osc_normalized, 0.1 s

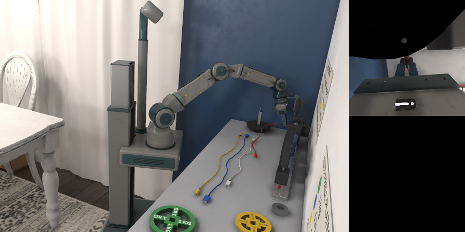R 743 174 64, 30 -12 -95, -35 -94 1, 11. Base. Camera 230 -1399 599, -7 94 -33, 99 9 6

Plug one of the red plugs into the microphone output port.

[0.014, -0.005, 0.000, 0.000, 0.000, 0.000, 1.00, 0.000, 0.000, 0.000]
